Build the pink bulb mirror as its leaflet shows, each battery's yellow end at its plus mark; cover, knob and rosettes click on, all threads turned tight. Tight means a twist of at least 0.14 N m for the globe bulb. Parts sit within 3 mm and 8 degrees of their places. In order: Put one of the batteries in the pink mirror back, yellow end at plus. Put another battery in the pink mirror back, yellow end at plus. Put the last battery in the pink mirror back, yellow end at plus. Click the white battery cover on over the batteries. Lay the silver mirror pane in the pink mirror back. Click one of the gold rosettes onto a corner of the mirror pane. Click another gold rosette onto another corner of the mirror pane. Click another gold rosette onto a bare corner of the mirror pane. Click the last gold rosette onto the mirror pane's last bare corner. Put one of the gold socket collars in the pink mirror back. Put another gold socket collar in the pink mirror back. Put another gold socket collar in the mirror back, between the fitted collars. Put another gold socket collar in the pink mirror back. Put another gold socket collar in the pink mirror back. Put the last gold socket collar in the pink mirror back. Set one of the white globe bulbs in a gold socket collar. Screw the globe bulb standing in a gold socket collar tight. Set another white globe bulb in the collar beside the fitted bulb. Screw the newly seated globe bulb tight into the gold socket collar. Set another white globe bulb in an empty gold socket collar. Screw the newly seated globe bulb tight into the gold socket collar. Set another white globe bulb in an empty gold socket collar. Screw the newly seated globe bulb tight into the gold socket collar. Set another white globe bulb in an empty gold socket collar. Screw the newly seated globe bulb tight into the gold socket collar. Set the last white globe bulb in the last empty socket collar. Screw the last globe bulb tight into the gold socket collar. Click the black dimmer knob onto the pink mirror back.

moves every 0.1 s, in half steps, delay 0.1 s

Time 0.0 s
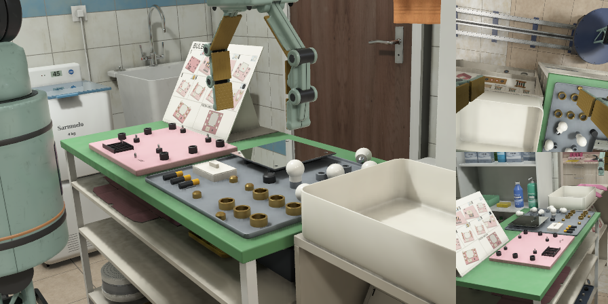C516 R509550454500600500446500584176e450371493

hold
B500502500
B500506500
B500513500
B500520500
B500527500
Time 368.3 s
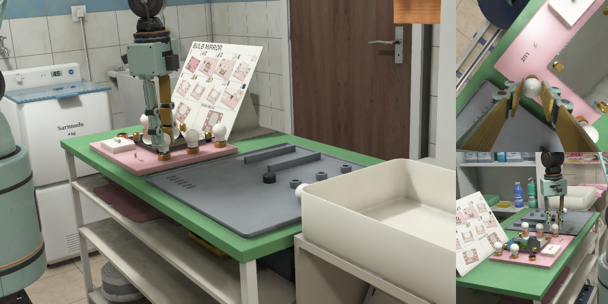C516 R453591600501600500556500583037e397402601

R496502501500586502500
R498502500500586502500
R498502500500586500500
R498502500500586500500
R498502500502586500500
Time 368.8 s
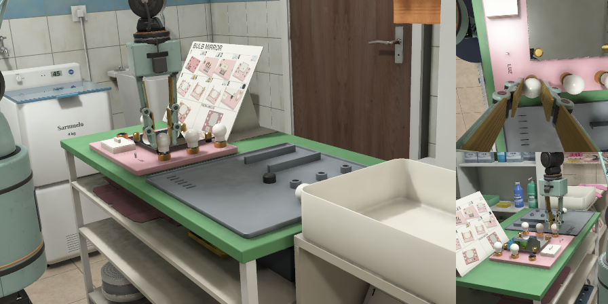C516 R453591600501600499596500528037e398402602

R498502500502586500500
R498502500502586500500
R498502500502586500500
R498502500500584500500
R498502500500586500500
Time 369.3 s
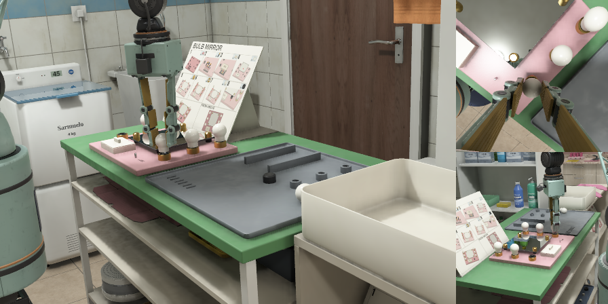C516 R453591600500600500588500452037e398402602

R498502500502586500500
R498502500502584500500
R498502500500584500500
R498502500500574500510
R498500500500544500500
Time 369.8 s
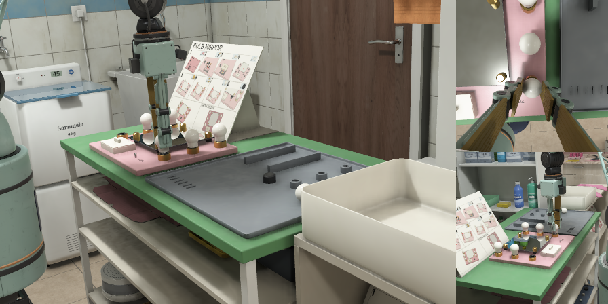C516 R453591600500600500530500405037e398402602

hold
hold
hold
hold
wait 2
R502502500500466500500
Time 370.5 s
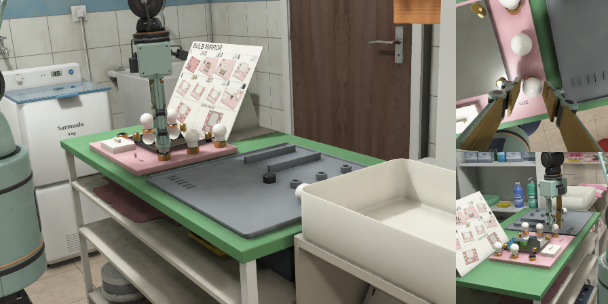C516 R453591600500600500518500402047e398402602

R502502500500432500500
R500500500500416500500
R498498500500416500500
R500500500500416500500
R500500500500416500500
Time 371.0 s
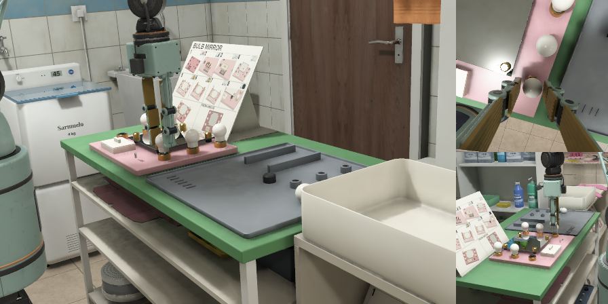C516 R453591600500600500578500437047e398402602

R500500500500416500500
R500500500500416500500
R500500500500416500500
R500500500500416500500
R500500500498416500500
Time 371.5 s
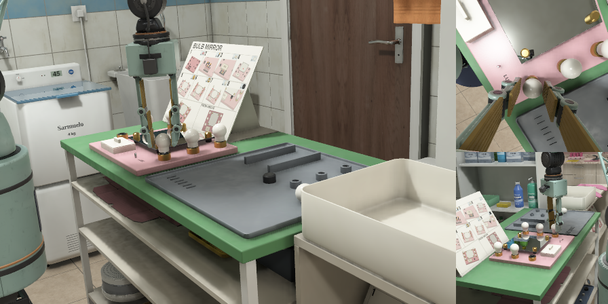C516 R453591600500600500600500502047e398402601

R500502500498416500500
R500500500500416500500
R500500498500416500500
R500500500500416500500
R500500500500416500500
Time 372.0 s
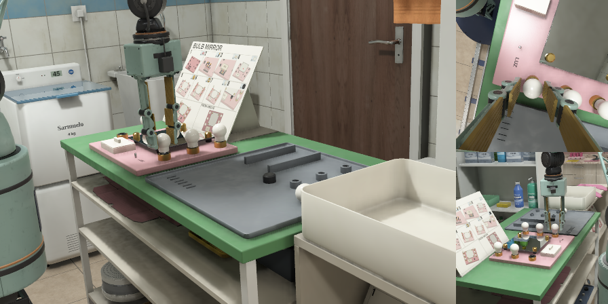C516 R453591600500600500569500572047e398402601

R500500500500416500500
R500500500500416500500
R500500500498416500500
R500500500498416500500
R500500500500416500500
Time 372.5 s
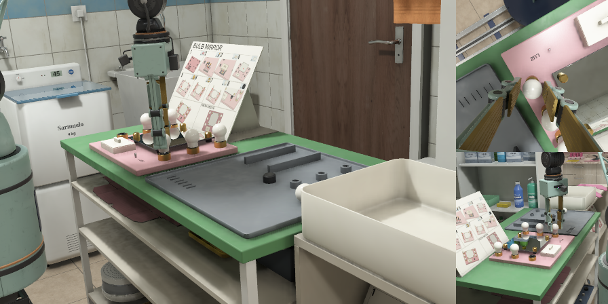C516 R453591600500600500491500600047e398402602

R500500500500418500500
R500500500500418500500
R500500500500416500500
R500500500500416500500
R500500500500416500500
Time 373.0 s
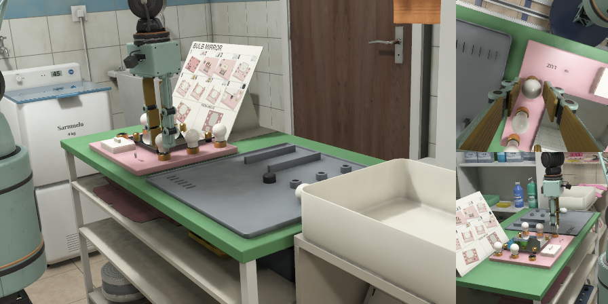C516 R453591600500600500424500565047e398402601

R500500500500416500500
R500500500500416500500
R500500500500416500500
R500500500500416500500
R500500500500416500500
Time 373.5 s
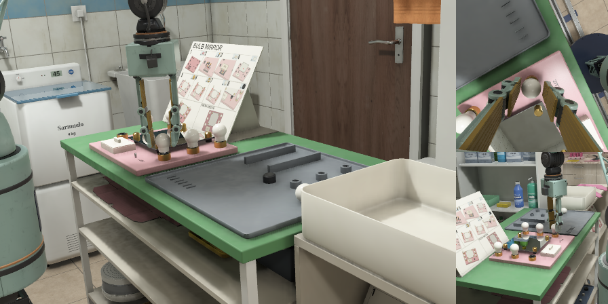C516 R453591600500600500400500492047e398402601

R500500500500416500500
R500500500500416498500
R500500500500418498500
R500500500500418500500
R500500500498416500500
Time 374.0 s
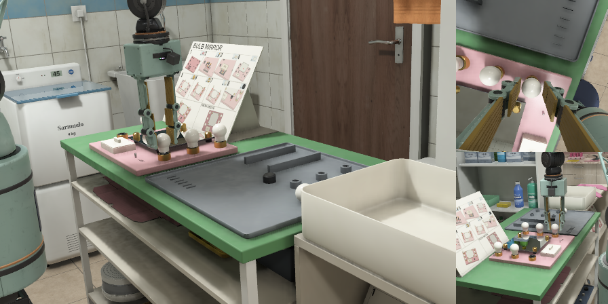C516 R453591600500600500434500425047e398402601

R500500500500416500500
R500500500500426500484
R502500498500458500500
R500500500500486500500
hold
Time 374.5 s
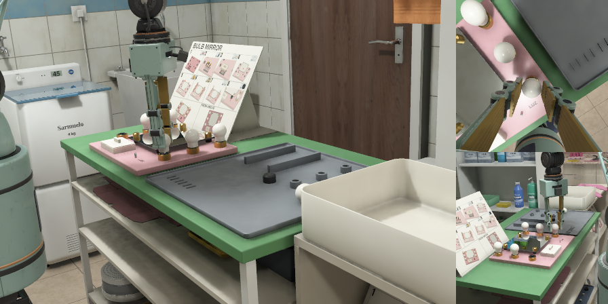C516 R453591600500600500479500402038e398402602

hold
hold
hold
R500500500500502500490
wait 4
R500500498500534500500
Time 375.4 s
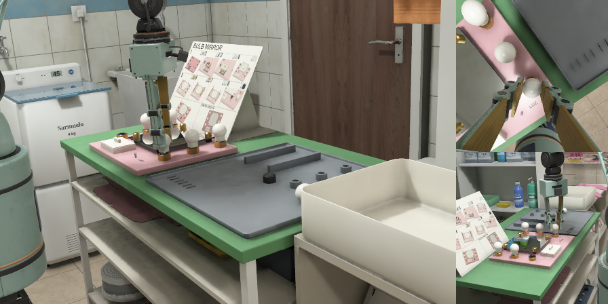C516 R453591600500600500479500402037e398402602

R500500498500570500500
R500500498500584500500
R500500498500586500500
R500500498500586500500
R500500498500586500500
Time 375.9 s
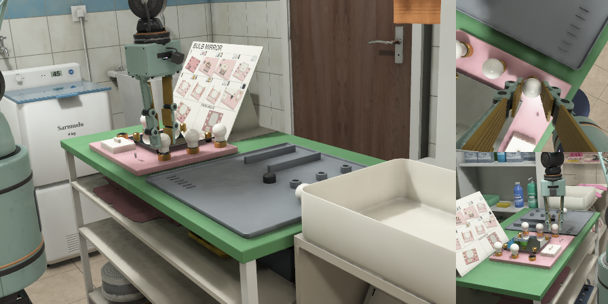C516 R453591601500600500431500428037e398402602

R500500498500584500500
R498500498500584500500
R498500498500586500500
R498500498500586500500
R498500498500586500500
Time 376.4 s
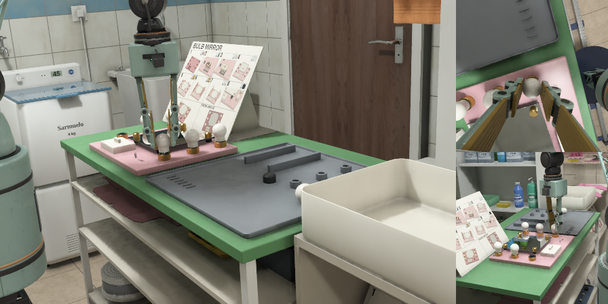C516 R453591601500600500400500505037e398402602

R498500498500586500500
R498500498500586500500
R498500498500586500500
R498500498500586500500
R498500498500586500500
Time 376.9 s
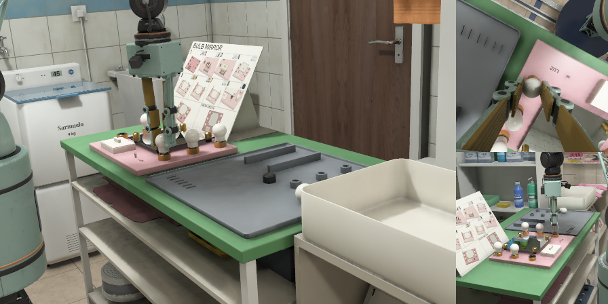C516 R453591601500600500427500569037e398402602

R498500498500584500500
R496500499500586500500
R496500499500586500500
R496500499500586500500
R496500499500584500500
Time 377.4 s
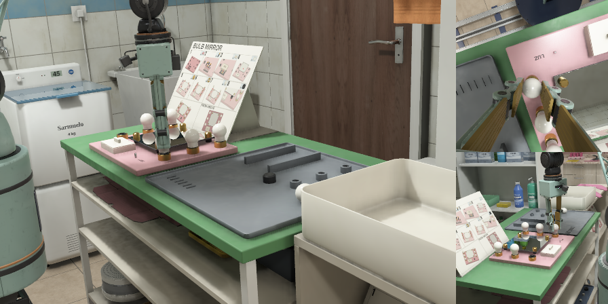C516 R454592600500600500497500600037e399402602

R496500499500586500500
R496500499500586500500
R496500499500586500500
R496500501500584500500
R496500501500586500500
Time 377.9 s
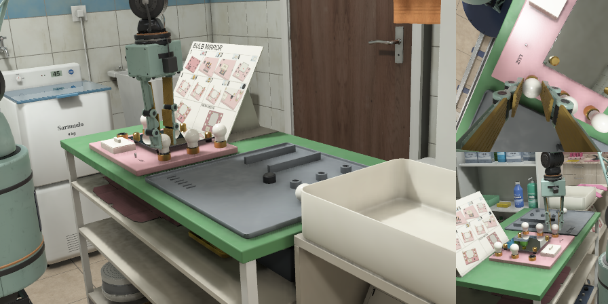C516 R453592600500600500568500574037e399402601

R496500501500586500500
R496500501500586500500
R498500500500586500500
R498500500500586500500
R498500500500584500500
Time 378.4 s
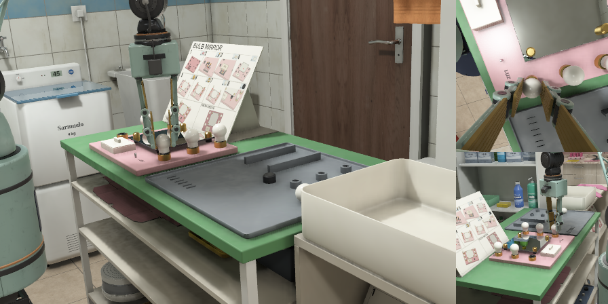C516 R453592600500600500600500497037e399403602

R498500500500584500500
R498500500500586500500
R498500500500586500500
R498500500500584500500
R498500500500584500500
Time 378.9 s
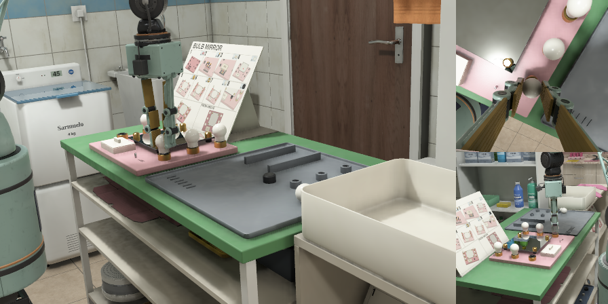C516 R453592600500600500574500433037e399403602

R498500500500584498500
R498500500500574500510
R498500500500544500500
hold
R500500500
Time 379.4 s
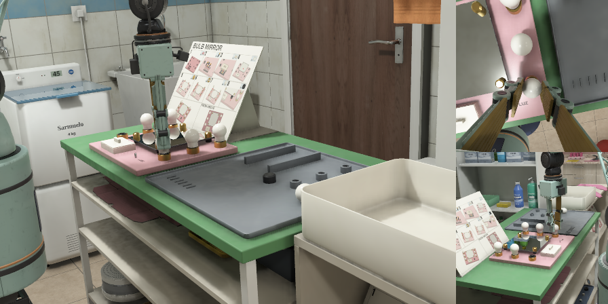C516 R453592600500600500517500402046e399402602

hold
hold
R500500500500466500500
R500500500500432500500
R500500500500416500500
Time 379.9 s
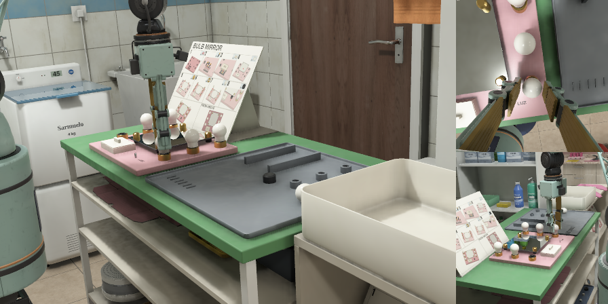C516 R453592600500600500540500408047e399403602

R500500500500414500500
R500500500500416500500
R500500500500418500500
R500500500500416500500
R500500500500416500500
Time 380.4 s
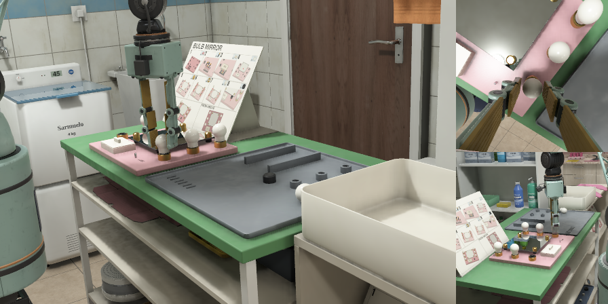C516 R453592600500600500590500456047e399403602

R500500500500416500500
R500500500500418500500
R500500500500418500500
R500500500500416500500
R500500500500416500500
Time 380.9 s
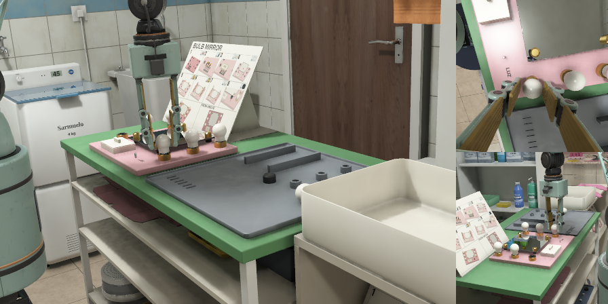C516 R453592600500600500595500532047e399402602

R500500500500416500500
R500500500500418500500
R500500500498418500500
R500500500498416500500
R500500500500416500500
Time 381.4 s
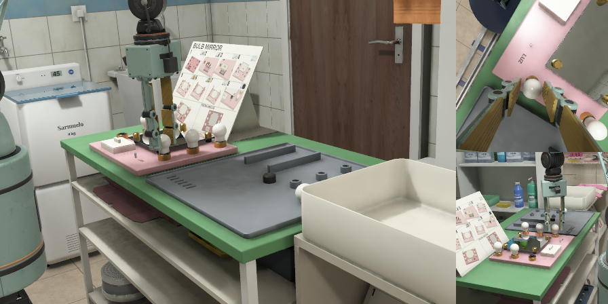C516 R453592600500600500546500589047e399402602

R500500498500416500500
R500500500500418500500
R500500500500418500500
R500500500500416500500
R500500500500416500500
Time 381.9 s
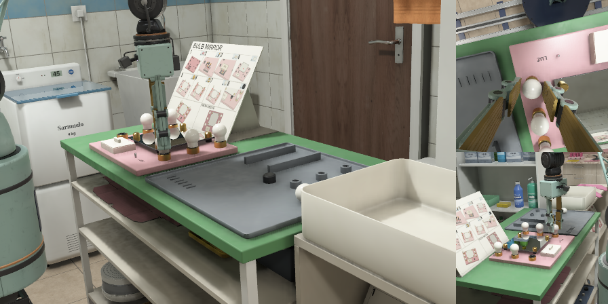C516 R453592600500600500463500593047e399402601

R500500500500416500500
R500500500500416500500
R500500500500418500500
R500500500498418500500
R500500500500422500484
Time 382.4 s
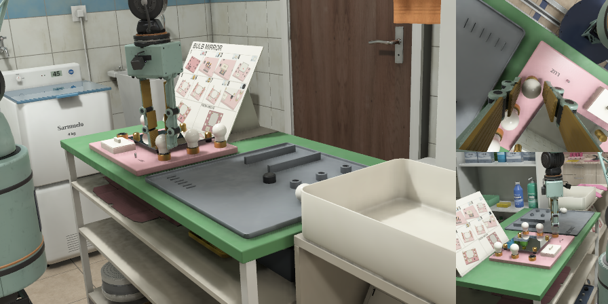C516 R453592600500600500412500548047e399403601

R500500500500450500500
hold
hold
hold
hold
hold
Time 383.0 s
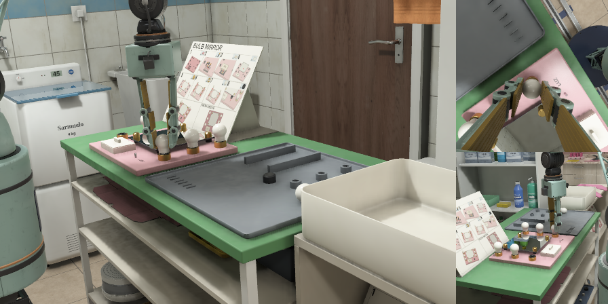C516 R453592600500600500402500520037e399403601

R498500500500502500492
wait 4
R498500500500534500500
R498500500500570500500
R498500500500586500500
R498500500500584500500
R498500500500584500500
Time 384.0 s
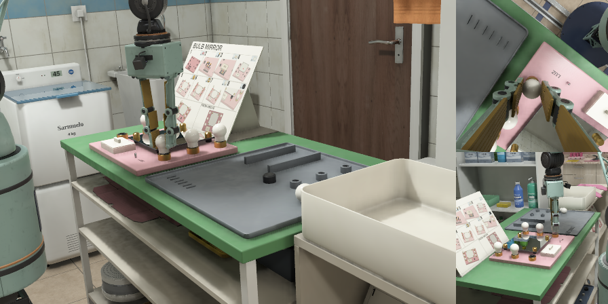C516 R453592600500600500417500556037e399403601

R498500500500584500500
R500500500500584500500
R500500500500582500500
R500500500500582500500
R500500500500584500500
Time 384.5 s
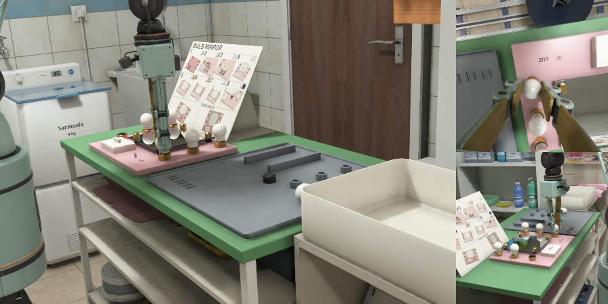C516 R453592600500600500480500598037e399403602

R500500500500584500500
R500500500500584500500
R500500498500582500500
R500500498500582500500
R500500498500584500500
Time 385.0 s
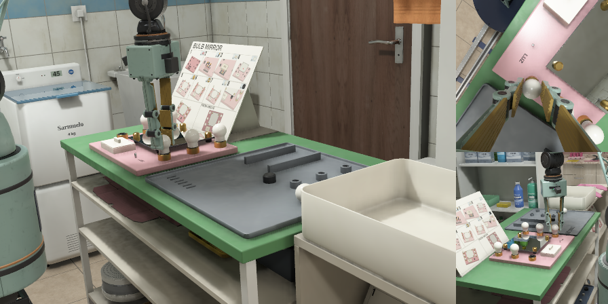C516 R453592601500600500554500584037e399403602

R500500498500584500500
R500500498500584500500
R500500498500582500500
R498500498500582500500
R498500498500582500500
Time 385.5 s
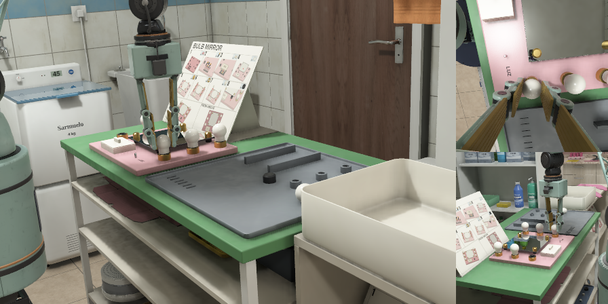C516 R453592601500600500597500523037e399403602

R497500496500584500500
R497500496500584500500
R497500496500584500500
R498500498500584500500
R498500498500582500500
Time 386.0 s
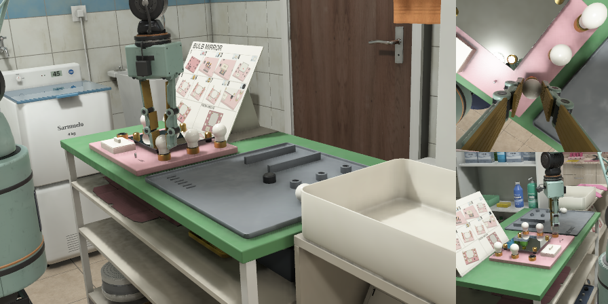C516 R453592601500600500586500448037e399403602

R496500499500582500500
R495500497500584500500
R496500499500578500500
R496500499500550500500
hold
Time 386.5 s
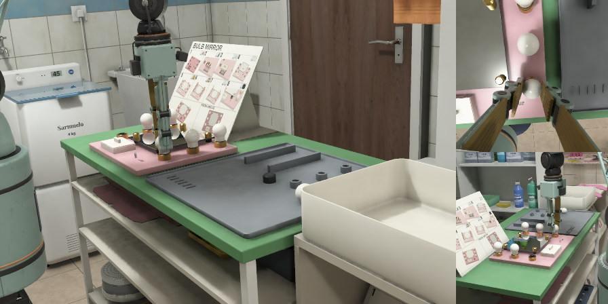C516 R454592600500600500528500404037e399403602

hold
R498500498500504502500
hold
hold
R500500500500500500500
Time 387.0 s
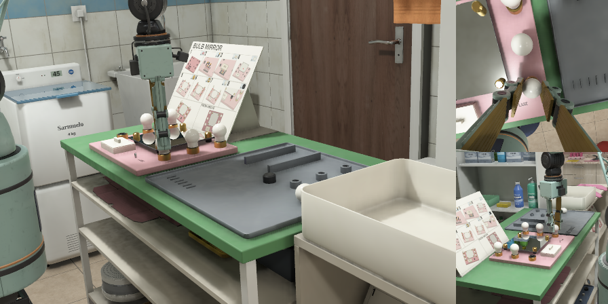C516 R453592600500600500520500402037e399403601

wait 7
R500500500500500500514
hold
R498500500500502500500
hold
hold
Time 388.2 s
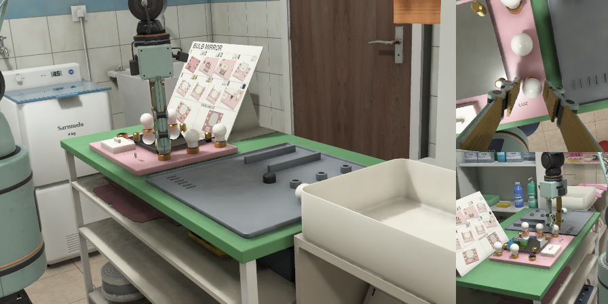C516 R453592600500600500520500402051e399403601

hold
R500482500
R502460498
R508440488502504500500
R519436474506506497503
